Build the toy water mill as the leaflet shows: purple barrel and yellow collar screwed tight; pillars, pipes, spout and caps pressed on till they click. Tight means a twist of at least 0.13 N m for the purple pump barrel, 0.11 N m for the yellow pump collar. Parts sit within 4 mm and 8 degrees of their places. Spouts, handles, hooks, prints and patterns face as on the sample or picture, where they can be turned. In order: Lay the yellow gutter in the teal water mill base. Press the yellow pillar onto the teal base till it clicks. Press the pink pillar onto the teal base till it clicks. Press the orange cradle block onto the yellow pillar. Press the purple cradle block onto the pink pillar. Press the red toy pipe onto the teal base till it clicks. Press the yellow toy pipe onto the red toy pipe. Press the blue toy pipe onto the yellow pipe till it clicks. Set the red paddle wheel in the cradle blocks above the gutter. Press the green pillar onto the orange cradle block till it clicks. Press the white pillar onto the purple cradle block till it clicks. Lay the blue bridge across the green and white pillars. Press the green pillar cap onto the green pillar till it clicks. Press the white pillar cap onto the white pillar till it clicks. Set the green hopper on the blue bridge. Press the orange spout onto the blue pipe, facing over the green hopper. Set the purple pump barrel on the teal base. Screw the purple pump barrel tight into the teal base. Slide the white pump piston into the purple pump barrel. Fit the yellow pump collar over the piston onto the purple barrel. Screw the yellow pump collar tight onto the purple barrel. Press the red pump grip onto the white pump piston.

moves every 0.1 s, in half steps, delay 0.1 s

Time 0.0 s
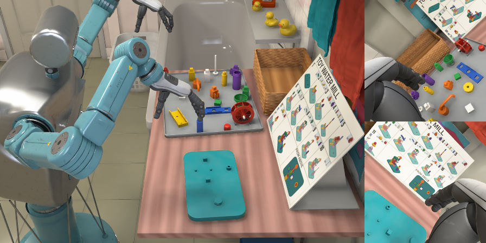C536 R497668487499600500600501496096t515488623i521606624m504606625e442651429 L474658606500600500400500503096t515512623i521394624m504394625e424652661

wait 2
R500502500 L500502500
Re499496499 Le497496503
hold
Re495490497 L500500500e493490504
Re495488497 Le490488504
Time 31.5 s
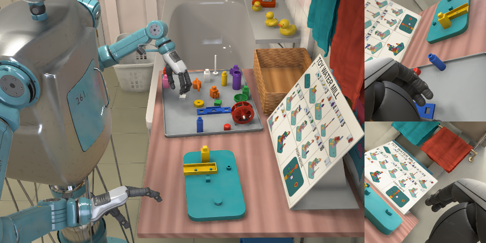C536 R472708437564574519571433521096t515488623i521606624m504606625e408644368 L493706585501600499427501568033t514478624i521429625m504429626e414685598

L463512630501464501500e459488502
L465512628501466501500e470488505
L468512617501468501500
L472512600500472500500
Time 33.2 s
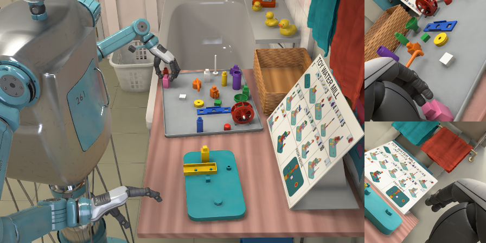C536 R472708437564574519571433521096t515488623i521606624m504606625e408644368 L481720627500600500406500533033t514478624i521429625m504429626e403682598

hold
hold
hold
Le491492508
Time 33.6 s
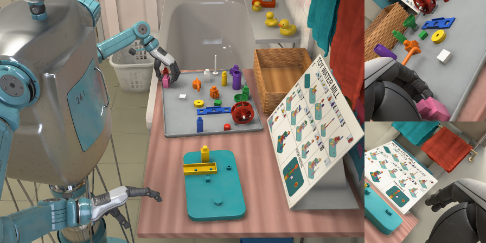C536 R472708437564574519571433521096t515488623i521606624m504606625e408644368 L481722627500600500406500533033t514478624i521429625m504429626e403683597

Le474472528
Le465452545
Le466440552
Le470436554
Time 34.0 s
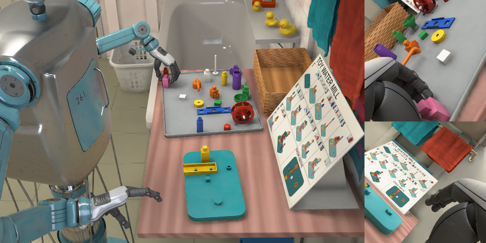C536 R472708437564574518571433521096t515488623i521606624m504606625e408644368 L481722627500600500406500533033t514478624i521429625m504429626e399677602

Le477434553
Le485432549
Le492430548
Le497446535
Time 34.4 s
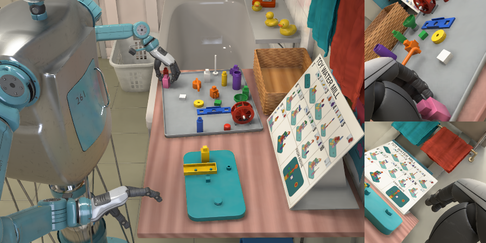C536 R472708437564574519571433521096t515488623i521606624m504606625e408643368 L481722627500600500406500533033t515478624i521429625m504429626e393660616

hold
hold
hold
Lt501496500i500505500m500505500
Lt501495500
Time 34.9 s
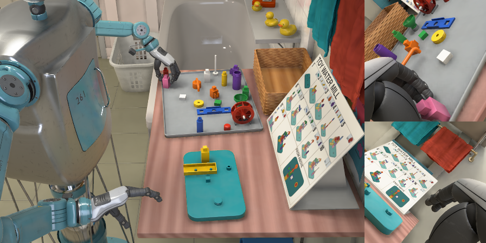C536 R472708437564574518571433521096t515488623i521606624m504606625e408644368 L481722627500600500406500533033t515478624i521429625m504429626e393657618

Li500505500m500506500
Lt500496500i500505500m500506500
Lt500496500i500505500m500506500
Lt500501500i500506500m500501500
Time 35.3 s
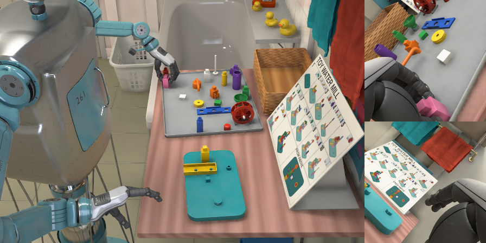C536 R472708437564574518571433521096t515488623i521606624m504606625e408644368 L481722627500600500406500533023t515473624i521435626m504436626e393657618

Lt501492498i499505498m500503498
Lt502481494i499510496m500506497
Lt503471490i499515494m500509496
hold
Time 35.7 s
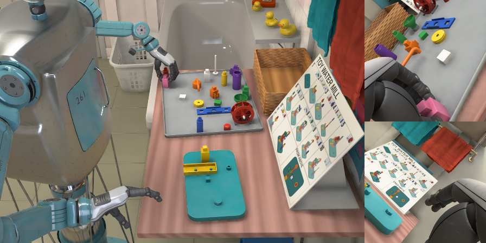C536 R472708437564574519571433521096t515488623i521606624m504606625e408644368 L481722627500600500406500533020t515473624i521438625m504438625e393657618

L500490500i499517494
L501468499m501509496e495510491
L505444488e491514487
L515424463500496500500e494516487
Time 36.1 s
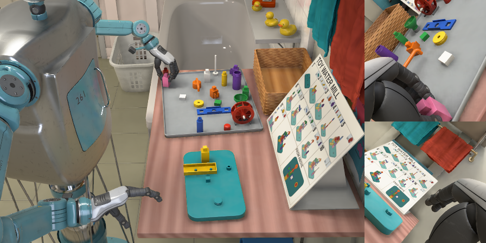C536 R472708437564574519571433521096t515488623i521606624m504606625e408644368 L481719627500600500406500533019t516471624i521438625m504438625e393657617

L526422433500494500500e502506496
L536438409500492500500e515504505
L543456392500492500500e528508510
L545470382500492500500e543518509
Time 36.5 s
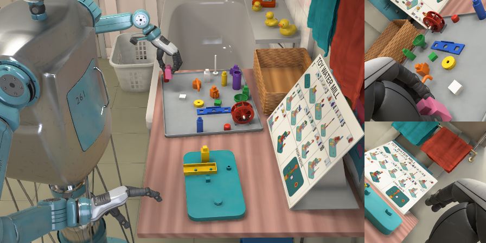C536 R472708437564574518571433521096t515488623i521606624m504606625e408643368 L486705614500600500405500530019t516471624i521438625m504438625e393659616

L545476379500492500500
L542482379497490500500
L539486379497490500500
L539486379499490499500
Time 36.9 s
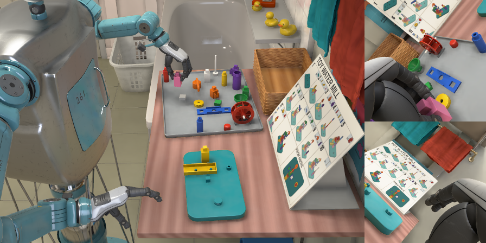C536 R472708437564574518571433521096t515488623i521606624m504606625e408643368 L496699589500600501403500524019t516471624i521438625m504438625e405663618

L538488377499490499500e616542485
L534492376497490500500e624548464
L534494376499490501500e624554440
L532496374500492500500t501473490
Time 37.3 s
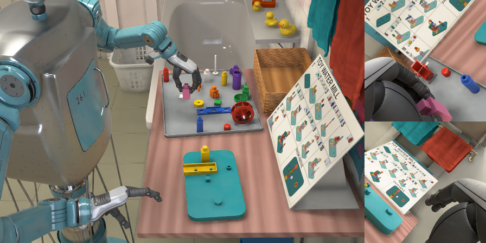C536 R472708437564574518571433521096t515488623i521606624m504606625e408644368 L503697564500600500401500516019t516471624i521438625m504438625e429672615

L530496371499492499500
L527498371497492500500
L524500371499492501500
L523504372500492500500
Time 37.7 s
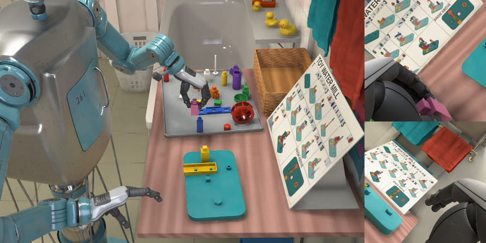C536 R472708437564574518571433521096t515488623i521606624m504606625e408644368 L510696537500600500400500509019t515471624i521438625m504437625e451684593

L523506372499490499500
L520510372499490499500
L515516373500492500500
L514524378500492500500
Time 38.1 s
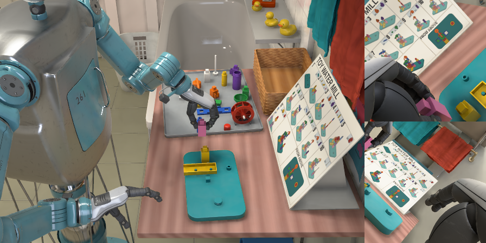C536 R472708437564574518571433521096t515488623i521606624m504606625e408644368 L515698507500600500400500501019t514471624i521438625m504437625e463687561

L513536389499492499500e509490411
L509552411499494499500e499494439
L505562442497496500500
L501558475497498500500
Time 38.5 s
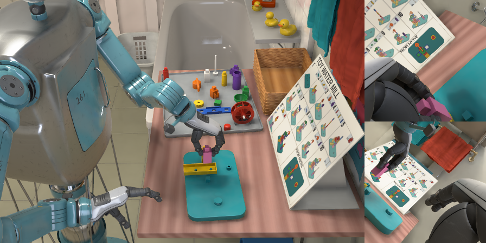C536 R472708437564574518571433521096t515488623i521606624m504606625e408644368 L517705487500600501400500496019t514471624i521438625m504437625e465685547

L500544494
L501522501
hold
hold
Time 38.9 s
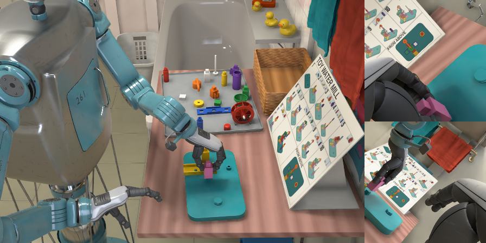C536 R472708437564574519571433521096t515488623i521606624m504606625e408644368 L518714483500600500400500495019t514471624i521438625m504437625e462686546

L499500501
hold
L499504501
L497508500497500500500
L497510500
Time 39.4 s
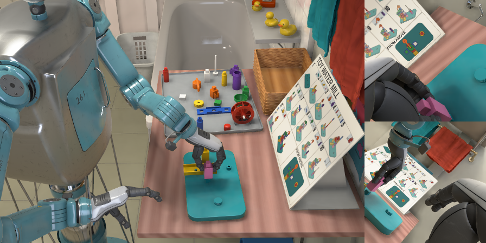C536 R472708437564574518571433521096t515488623i521606624m504606625e408644368 L518714484500600500400500495019t514471624i521438625m504437625e462686546

L500508500
L501506499
L500506500
Lt503474491m500509497
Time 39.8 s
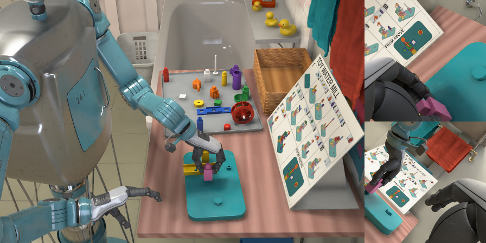C536 R472708437564574518571433521096t515488623i521606624m504606625e408644368 L517716483500600499400500495019t514471624i521438625m504437625e461687547

L500502500
hold
hold
L500506500
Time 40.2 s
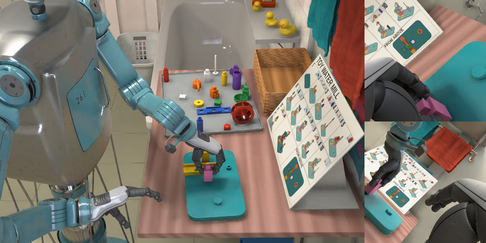C536 R472708437564574519571433521096t515488623i521606624m504606625e408644368 L517717483500600499400500495019t515471624i521438625m503437626e461687547

L499514501
L499522501
L500526503501500501500
L498530504503500503500
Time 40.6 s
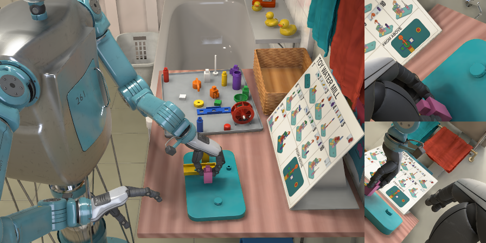C536 R472708437564574519571433521096t515488623i521606624m504606625e408644368 L517719483501600498400501495019t515471624i521438625m503437626e460688547

L500538506504500504500
L500538506
hold
L498520504503500503500
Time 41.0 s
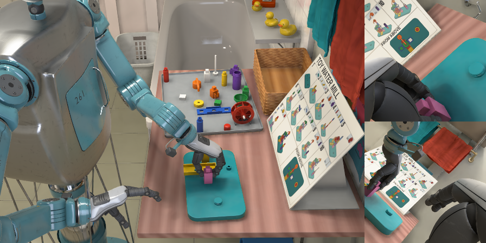C536 R471708437564574518571433521096t515488623i521606624m504606625e408644368 L518719483501600499400501496018t515472624i521438625m503438625e460687547

L497504503500500500500
L497504503
Lm501509496
L499504501
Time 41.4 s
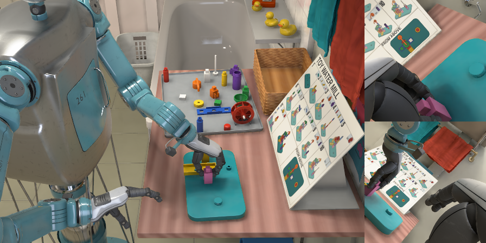C536 R472708437564574519571433521096t515488623i521606624m504606625e408644368 L517719483501600499400501496019t515472624i521438625m503438625e460688547

hold
hold
L499504501500500503500t501486496i500509497m500505498
Lt500499500i500501500m500501500
Lt500501500i500499500m500499500
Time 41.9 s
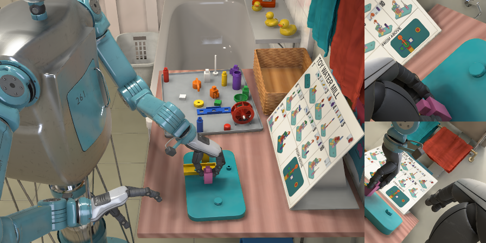C536 R472708437564574518571433521096t515488623i521606624m504606625e408644368 L517719483500600498400500496019t515471624i521438625m504437625e460688547

Lt500501500i500498500m500498500
L499502501t500502500i500498500m500498500
L499496501t500502500i500498500m500497500
L500474500t500506500i500493500m500493500e511494501
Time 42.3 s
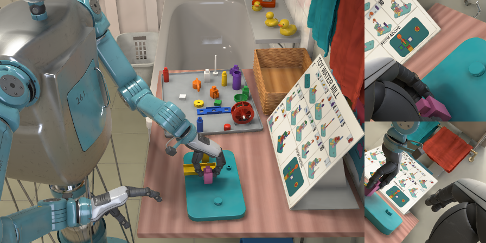C536 R472708437564574519571433521096t515488623i521606624m504606625e408644368 L517719484500600499400500496024t515474624i521435626m504435625e460688547

L501452507t500503500i500494500m500494500
L504440537500496500500i500496500m500497500
L507438574501492499500
L513456607501488499500
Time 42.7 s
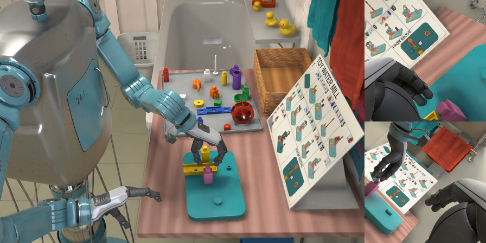C536 R472708437564574519571433521096t515488623i521606624m504606625e408644368 L518709489500600498400500494034t515477624i521429626m504429625e462687549

L513480625500486500500e495506585
L513496631501484501500e485504594
L513502631501484501500e479502594
L513506631501484501500e472498592
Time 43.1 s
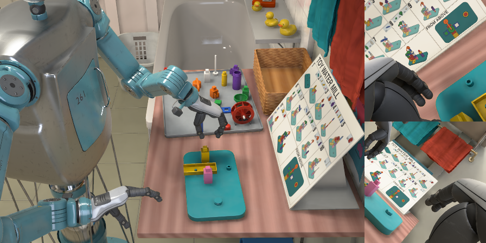C536 R472708437564574519571433521096t515488623i521606624m504606625e408643368 L520705515500600499401500484034t515477624i521429626m504429625e461688565

L513508634503484500500e468494590
L514508632501484499500e464486589
L513510631500484500500e464482586
L513510631501484501500e462478580
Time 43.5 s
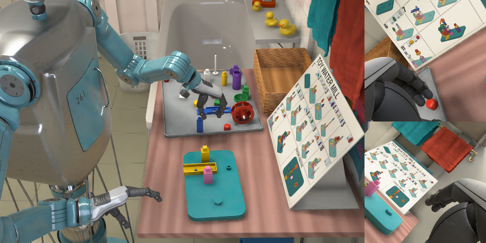C536 R472708437564574519571433521096t515488623i521606624m504606625e408643368 L523706543501600499404500472034t515477624i521429626m504429625e454686584

L513510631501484501500e460474576
L513512631501484499500
L513512631501484499500
L513514631501484501500
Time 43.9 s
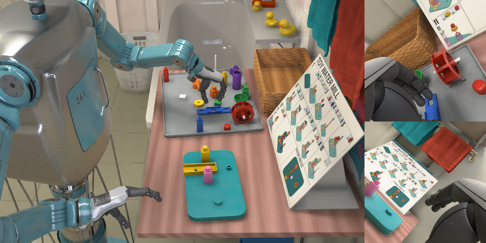C536 R472708437564574519571433521096t515488623i521606624m504606625e408643368 L525709570500600499408500462034t515477624i521429626m504429625e446681601

L513514628501484501500
L512512618501486499500
L510510601501488499500
L507508577501490499500
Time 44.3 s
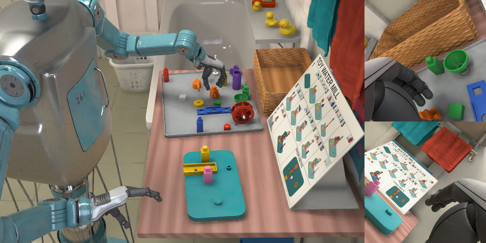C536 R472708437564574519571433521096t515488623i521606624m504606625e408644368 L528711596500600500412500452034t515477624i521429626m504429625e439675610

L504506553e495484515
L503502527
L501502507500498500500
L500500500
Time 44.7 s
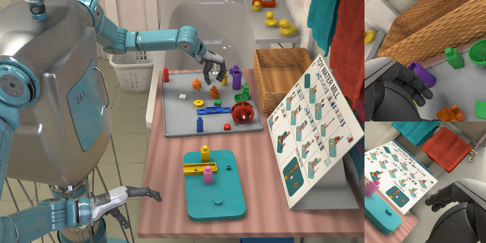C536 R472708437564574519571433521096t515488623i521606624m504606625e408643368 L529712606500600500414500449034t515477624i521429626m504429625e437672614

hold
hold
L500518500
L501536499501502501500
L501546499
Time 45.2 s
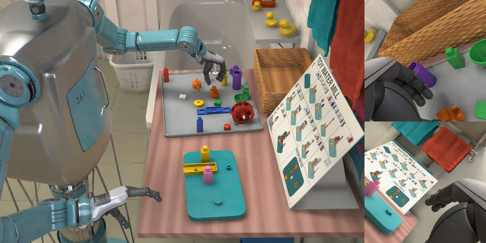C536 R472708437564574519571433521096t515488623i521606624m504606625e408643368 L529713606500600500414500448034t515477624i521429626m504429625e437672613

L500544500
L500538500
L499530499
L500514500
